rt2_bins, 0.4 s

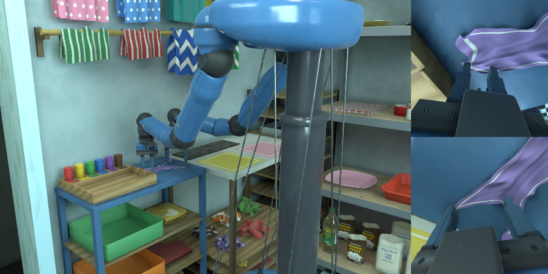R 577 -57 755, -2 1 -100, 77 64 0, 78. L 606 97 754, 1 -1 -100, -58 -81 0, 30. Base. Camera -748 1151 1323, 66 -71 -24, -73 -68 -1

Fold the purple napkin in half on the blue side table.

0 128 128 120 128 128 127 45 128 128 120 128 128 128 174 128 128 128
